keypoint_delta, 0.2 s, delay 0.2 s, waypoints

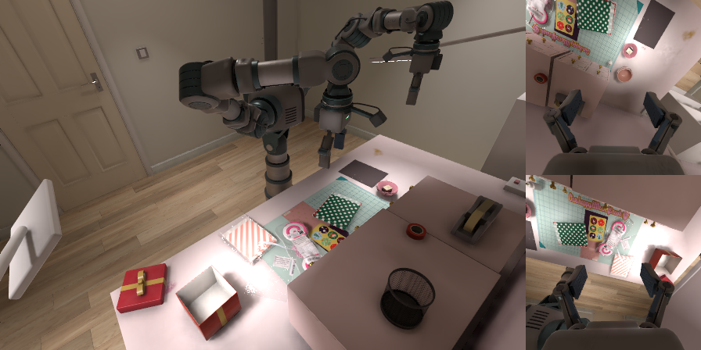R 140 373 556, -1 100 0, -54 0 -84, 85. L 435 340 795, 0 100 0, 49 0 87, 96. Base. Camera 817, -5 60 80, 100 9 0

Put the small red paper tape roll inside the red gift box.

R569560481505500488499500508 L501501501499500500499499500 B500500500
